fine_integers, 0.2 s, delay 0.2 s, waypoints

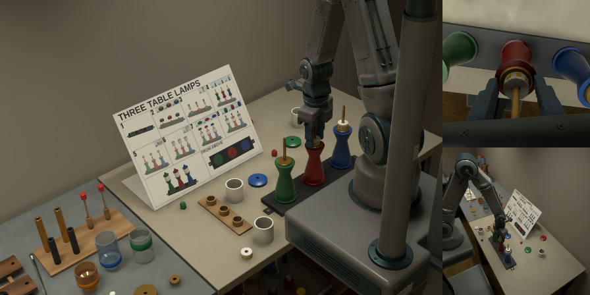R 379 -98 941, 0 1 -100, 22 -97 -1, 44. Base. Camera -582 909 1899, 67 -47 -57, -62 -78 -7
37863,-9849,94065,-31155,-3540,-2,4382,0,0,0

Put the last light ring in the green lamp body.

37863,-9849,99065,-31155,-3679,-60,4871,-68,0,9
